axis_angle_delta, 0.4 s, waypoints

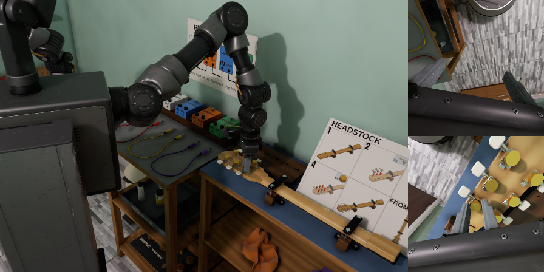R 123 -630 93, 0 0 -100, 96 -29 0, 23. L 454 -52 211, 0 0 -100, 0 100 0, 110. Base. Camera -745 -138 829, 79 -30 -53, -33 -94 3

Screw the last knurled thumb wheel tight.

right position: 0.0 0.0 0.0; rotation: 0.01 -0.02 1.00 7.9; gripper: 1.4
left position: 0.0 0.0 0.0
base: 0.0 0.0 0.0
